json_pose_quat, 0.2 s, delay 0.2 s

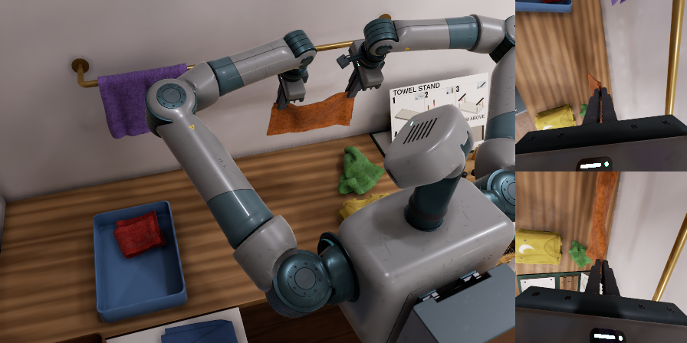R 599 -223 1248, 38 -8 -92, 91 -16 39, 6. L 635 -15 1248, 38 -7 -92, 91 -16 39, 5. Base. Camera -296 489 2099, 62 -29 -73, -42 -91 0
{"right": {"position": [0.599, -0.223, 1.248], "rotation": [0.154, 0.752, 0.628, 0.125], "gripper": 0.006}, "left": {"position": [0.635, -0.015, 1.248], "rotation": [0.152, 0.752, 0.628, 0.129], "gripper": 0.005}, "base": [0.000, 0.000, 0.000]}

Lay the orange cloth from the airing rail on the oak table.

{"right": {"position": [0.601, -0.170, 1.196], "rotation": [0.139, 0.753, 0.632, 0.116], "gripper": 0.005}, "left": {"position": [0.638, 0.037, 1.194], "rotation": [0.136, 0.755, 0.630, 0.117]}}
